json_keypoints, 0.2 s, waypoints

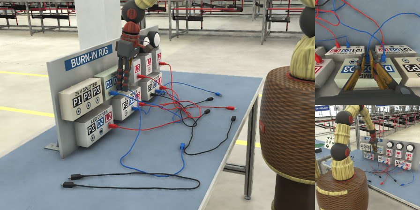R 704 -117 174, 19 -8 -98, 38 93 0, 14. Camera 572 1162 558, 1 -94 -35, -100 1 -4
{"arm": {"points": [680.8, -107.3, 291.4, 697.7, -132.6, 174.1, 710.4, -101.4, 174.0]}}

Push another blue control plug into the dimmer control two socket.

{"arm": {"points": [688.1, -109.6, 292.8, 709.7, -129.3, 176.0, 717.2, -110.8, 176.0]}}
